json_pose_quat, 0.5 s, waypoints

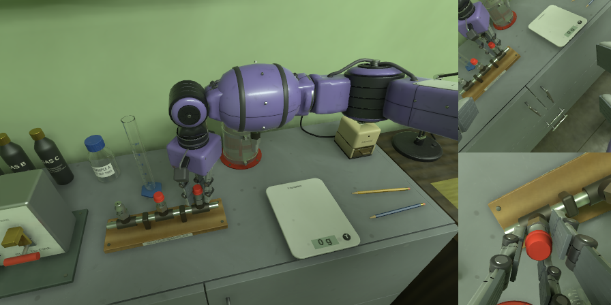R 637 -182 954, 0 0 -100, 99 11 0, 23. L 384 120 1203, 22 -75 -63, -98 -18 -13, 128. Camera 334 137 1456, 42 -62 -66, -84 -54 -3
{"right": {"position": [0.637, -0.182, 0.954], "rotation": [0.002, 0.666, 0.746, 0.001], "gripper": 0.023}, "left": {"position": [0.384, 0.120, 1.203], "rotation": [0.228, 0.674, -0.600, 0.366], "gripper": 0.128}}

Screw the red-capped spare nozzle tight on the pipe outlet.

{"right": {"position": [0.634, -0.183, 0.954], "rotation": [0.002, 0.742, 0.671, 0.001], "gripper": 0.000}}
